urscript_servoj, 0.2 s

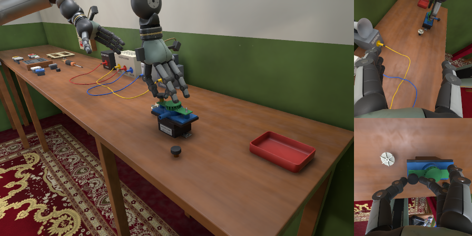R joints 126 6 -127 102 -57 28 -103, 509 -45 106, 3 -9 -100, 23 -97 9, 24, tips 0 -21 145, 23 79 145, 0 20 146, -23 80 145. L joints 20 81 -4 109 -69 37 148, 485 319 190, 24 -77 -59, -93 -37 9, 126, tips 0 76 145, 23 -74 147, 0 -74 147, -23 -74 147. Torso joints 612. Base. Camera 199 -604 335, 49 75 -44, 83 -56 -5
servoj([2.2074, 0.1065, -2.2128, 1.7719, -0.9995, 0.4878, -1.7906]) # right
rq_move(207) # right
set_thumb([0.000, -0.021, 0.145]) # right
set_index([0.023, 0.079, 0.145]) # right
set_middle([0.000, 0.020, 0.146]) # right
set_ring([-0.023, 0.080, 0.145]) # right
servoj([0.3465, 1.4181, -0.0770, 1.8956, -1.1984, 0.6405, 2.5753]) # left
rq_move(0) # left
set_thumb([0.000, 0.076, 0.145]) # left
set_index([0.023, -0.074, 0.147]) # left
set_middle([0.000, -0.074, 0.147]) # left
set_ring([-0.023, -0.074, 0.147]) # left
set_torso([0.612])
set_base([0.000, 0.000, 0.0000])

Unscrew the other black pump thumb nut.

servoj([2.1533, 0.1247, -2.1523, 1.7220, -1.0962, 0.5028, -1.4001]) # right
rq_move(188) # right
set_thumb([0.000, -0.026, 0.145]) # right
set_index([0.023, 0.090, 0.139]) # right
set_middle([0.000, 0.025, 0.146]) # right
set_ring([-0.023, 0.090, 0.139]) # right
set_base([0.000, 0.000, 0.0003])
